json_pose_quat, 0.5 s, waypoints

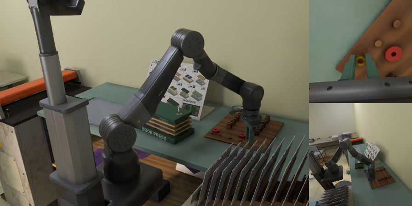R 541 -346 40, 0 0 -100, 71 71 0, 20. Base. Camera -685 -765 760, 73 56 -39, 59 -81 -7
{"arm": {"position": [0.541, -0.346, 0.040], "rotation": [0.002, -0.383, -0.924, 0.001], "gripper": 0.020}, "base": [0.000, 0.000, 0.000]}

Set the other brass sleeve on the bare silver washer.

{"arm": {"position": [0.523, -0.269, 0.105], "gripper": 0.000}}
